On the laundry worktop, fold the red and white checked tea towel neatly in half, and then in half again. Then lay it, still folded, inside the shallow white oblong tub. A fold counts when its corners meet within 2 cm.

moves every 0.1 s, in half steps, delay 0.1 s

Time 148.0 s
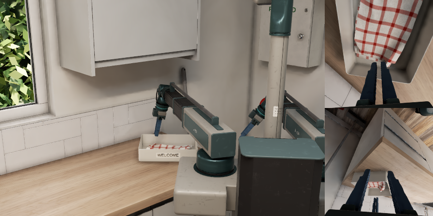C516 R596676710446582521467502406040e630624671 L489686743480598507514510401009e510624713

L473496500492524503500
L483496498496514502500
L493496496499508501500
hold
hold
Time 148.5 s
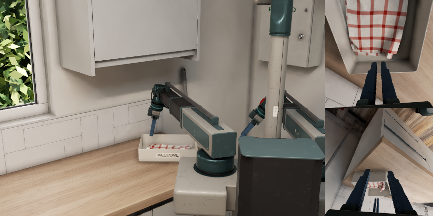C516 R596676710446582521467502406040e630624671 L484686743479598505497505400009e505624715

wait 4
L503498500
hold
hold
hold
L500494500499498504500
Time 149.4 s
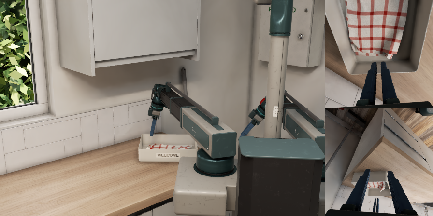C516 R596676710446582521467502406040e630624671 L484686743479598505497505400009e505624715

L499492501496498510500
R501498499 L500488503493500517500
L499484504491500522500
L500480506492498525500
L500478506493498523500
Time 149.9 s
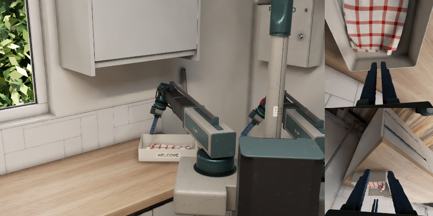C516 R596676710446582521467502406040e630624671 L484683744467594500498499400009e510624718

L500482503494498519500
L499486501495500512500
hold
hold
hold
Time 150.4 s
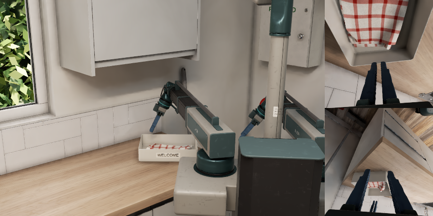C516 R596676710446582521467502406040e630624671 L484681745456590496499495400009e517624723

R501500499 L500498497
R501512499e500514500 L501510499e500514500
R500528497e500530500 L501526499e501530501
R500542497e497542500 L501542499e499542501
R500554497e495546503 L500554497e494546500
R501554499e495546503 L500554497e493546499
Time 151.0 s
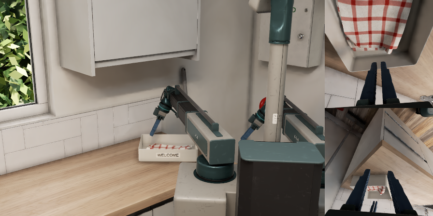C516 R596684710447582520467502406040e630632672 L484689745457590496499495400009e516632723

R500552497e497546503 L500552497e497546500
R500550497e499544501 L501550499e499544501
R501550499e499546501 L501550499e499546501
R501550499e499546501 L501550499e500546500
R501544499e503546500 L501544499e504546501
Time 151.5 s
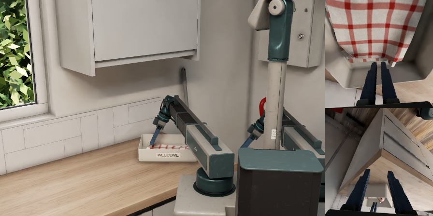C516 R596696710448583520467502406040e629642672 L484701745458591496499495400009e516642723

R500530497e505538497 L500530497e507538501
hold
hold
R501494499
L501496499
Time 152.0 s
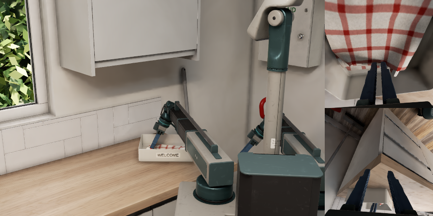C516 R596701710446582521467502406040e630650671 L484706745456590496499495400009e517650723

hold
hold
L501500499501498496500
L501506499501498490500
L500510497501500484500
L500512497500500482500
